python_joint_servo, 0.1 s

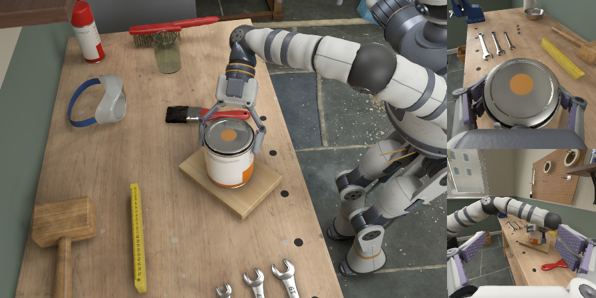R joints 148 87 86 136 -36 -29 155, 319 -115 276, 39 92 -7, 92 -39 2, 120. L joints 139 -8 50 57 -88 -103 116, 549 157 113, 28 77 -57, 94 -35 0, 105. Torso joints 402. Camera 613 683 738, -6 -64 -77, -99 14 -3
right.servo_j([2.580, 1.523, 1.495, 2.375, -0.624, -0.504, 2.706])
right.gripper.move(0.120)
left.servo_j([2.430, -0.133, 0.864, 0.991, -1.530, -1.793, 2.029])
left.gripper.move(0.105)
torso.move(0.402)

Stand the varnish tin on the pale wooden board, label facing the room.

right.servo_j([2.580, 1.521, 1.495, 2.375, -0.624, -0.504, 2.707])
left.servo_j([2.426, -0.133, 0.862, 0.992, -1.530, -1.790, 2.032])
left.gripper.move(0.120)
